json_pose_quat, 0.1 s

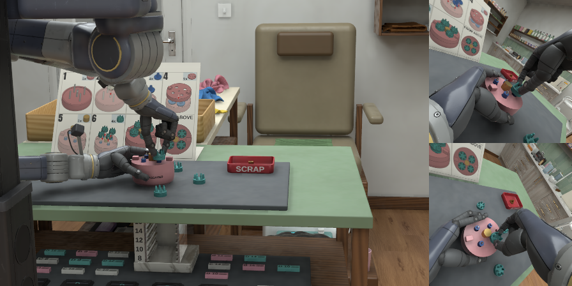R 516 -172 100, 1 -1 -100, 73 -68 2, 5, tips 15 33 124, 16 63 125, 6 45 62, -10 43 56, -22 42 51. L 534 -153 54, -11 -96 -25, -97 17 -20, 96, tips 13 9 123, 24 -106 124, 4 -103 126, -12 -102 123, -28 -97 106. Base. Camera -1136 -505 485, 97 12 -22, 12 -99 -1
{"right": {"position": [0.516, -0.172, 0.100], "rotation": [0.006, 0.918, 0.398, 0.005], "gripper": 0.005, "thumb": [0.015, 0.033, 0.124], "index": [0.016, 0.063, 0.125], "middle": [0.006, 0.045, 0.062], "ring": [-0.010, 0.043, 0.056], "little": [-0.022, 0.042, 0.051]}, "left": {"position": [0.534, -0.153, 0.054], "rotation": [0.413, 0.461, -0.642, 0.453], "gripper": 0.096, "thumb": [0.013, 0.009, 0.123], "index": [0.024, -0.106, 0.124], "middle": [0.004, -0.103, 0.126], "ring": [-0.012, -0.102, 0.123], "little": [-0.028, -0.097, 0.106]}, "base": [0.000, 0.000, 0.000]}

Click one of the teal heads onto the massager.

{"right": {"position": [0.517, -0.171, 0.093], "rotation": [0.004, 0.918, 0.398, 0.003], "gripper": 0.000, "thumb": [0.018, 0.054, 0.116], "index": [0.019, 0.044, 0.118], "ring": [-0.010, 0.044, 0.056]}, "left": {"position": [0.534, -0.153, 0.049], "rotation": [0.417, 0.467, -0.640, 0.445], "gripper": 0.084, "thumb": [0.013, -0.001, 0.125], "index": [0.020, -0.098, 0.127], "middle": [0.004, -0.088, 0.127], "ring": [-0.011, -0.097, 0.124], "little": [-0.028, -0.099, 0.105]}}
